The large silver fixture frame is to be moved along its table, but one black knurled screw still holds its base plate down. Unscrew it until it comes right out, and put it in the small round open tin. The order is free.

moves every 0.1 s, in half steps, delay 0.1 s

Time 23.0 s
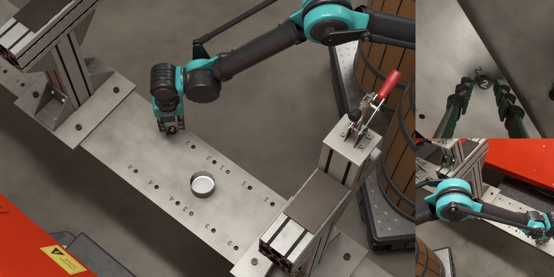C562 R454946492500600500599500489035

R501498502500610500500
R502496499500610500500
R500496500500610500500
R501496502500608500500
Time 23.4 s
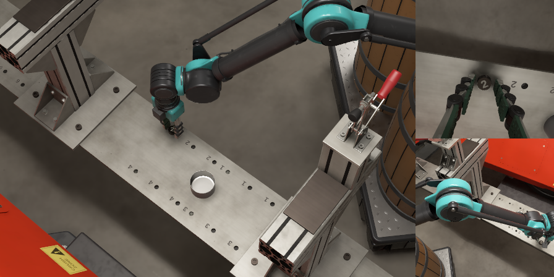C562 R454946492500600500558500419035

R501498502500610500500
R503498500500610500500
R502498499500610500500
R500496500500610500500
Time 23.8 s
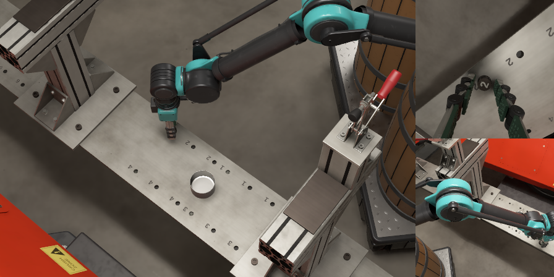C562 R454946492500600500478500402035

R501496502500610500500
R501496502500610500500
R501496502498610501500
R500498500498610501500
